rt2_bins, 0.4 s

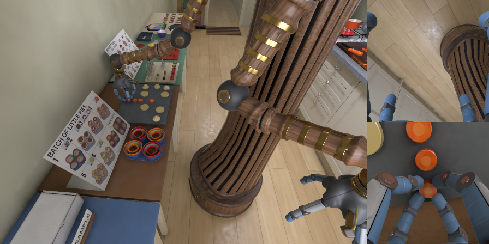R 612 -479 32, 0 0 -100, 99 17 0, 26, tips 0 -23 178, 23 0 179, 0 23 179, -23 -1 179. L 110 589 223, 0 0 -100, 97 -25 0, 195, tips 0 110 179, 110 0 179, 0 -110 179, -110 0 179. Base. Camera 580 623 841, -23 -66 -72, -94 34 -1

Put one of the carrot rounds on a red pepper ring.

0 128 128 148 128 128 128 241 128 128 128 128 128 128 128 128 128 128 128 128 128 128 128 128 128 128 0 128 128 128 128 128 128 128 128 128 128 128 128 128 128 128
